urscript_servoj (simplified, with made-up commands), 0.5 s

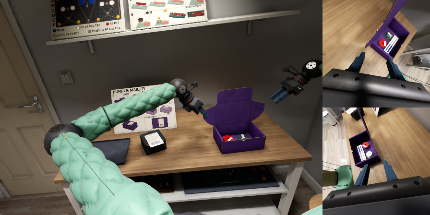R joints 97 52 -99 88 133 -62 -60, 876 -237 218, 3 70 -72, 100 -8 -4, 40. L joints 87 53 -83 109 97 -59 0, 797 152 203, 23 -53 -81, -82 -55 13, 63. Torso joints 645. Base. Camera -25 245 675, 88 12 -45, 8 -99 -11
right: servoj([1.7011, 0.9011, -1.7233, 1.5330, 2.3198, -1.0832, -1.0393])
right: rq_move(162)
left: servoj([1.5174, 0.9247, -1.4551, 1.8947, 1.6894, -1.0369, -0.0041])
left: rq_move(110)
set_torso([0.645])
set_base([0.000, 0.000, 0.0000])

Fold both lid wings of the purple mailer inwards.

right: servoj([1.6341, 0.8213, -1.6464, 1.4027, 2.3860, -1.2325, -1.2739])
left: servoj([1.3897, 0.8939, -1.2989, 1.7139, 1.9810, -1.0551, -0.7181])
set_torso([0.646])
set_base([0.000, 0.000, 0.0002])
